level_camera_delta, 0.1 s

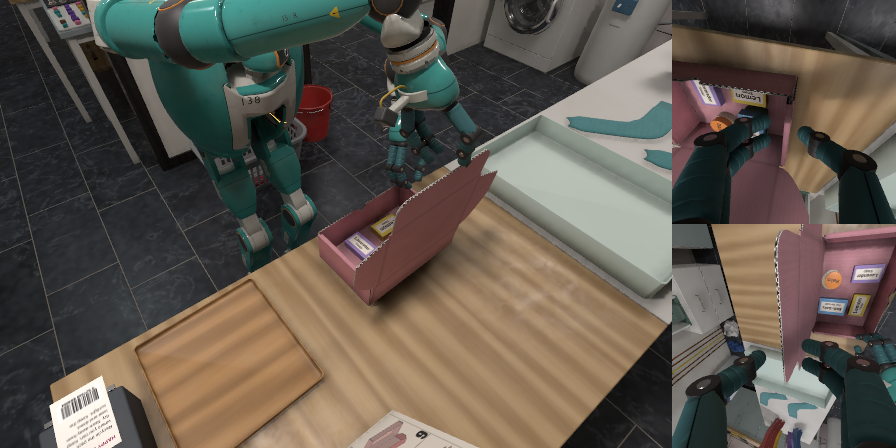R 156 354 447, 42 91 -8, -59 34 73, 39, tips 0 -29 146, 12 27 147, -12 27 147. L 156 574 636, 13 92 -37, 76 15 63, 29, tips 0 24 146, 12 -23 147, -12 -23 147. Base. Camera 1480, -1 75 66, 100 2 0

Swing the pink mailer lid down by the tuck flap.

R501509498500500501501t500500499i500500500m500501500 L503507498500500500499t500500500i500500500m500500500 B500500500
